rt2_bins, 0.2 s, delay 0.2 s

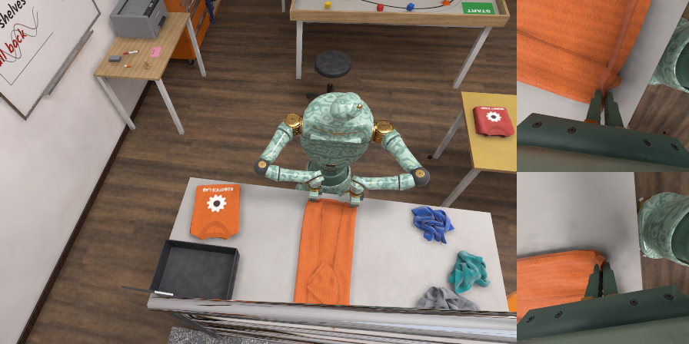R 410 -83 28, 11 0 -99, -99 1 -11, 4. L 414 138 27, 10 1 -100, -100 -1 -10, 8. Base. Camera 1308 -83 1766, -51 -17 -85, -18 98 -9

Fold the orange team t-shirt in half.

0 126 128 129 128 128 128 186 128 128 128 128 128 128 244 128 128 128
